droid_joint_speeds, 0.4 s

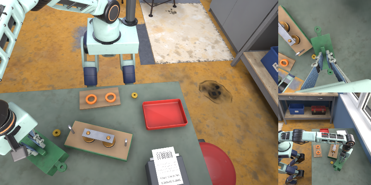R joints 42 52 48 56 -36 84 -55, 619 -228 110, 0 0 -100, 77 -64 0, 13. Torso joints 238. Base. Camera 798 14 660, -53 15 -84, 13 99 9

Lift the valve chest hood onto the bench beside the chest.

[0.02, 0.06, -0.05, 0.09, -0.02, -0.14, 0.02, 1.00, 0.000, 0.000, 0.000, 0.000]
